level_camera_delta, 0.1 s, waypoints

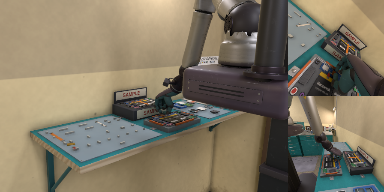R 94 329 1126, 0 100 0, -70 0 72, 0, tips 18 35 105, 19 56 106, 6 43 73, -10 40 65, -21 39 59. Base. Camera 355, 1 21 98, 100 -3 0

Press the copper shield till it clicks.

R500501500500500500500t500501501i500502501m500500500r500500500l500500501 B500500500
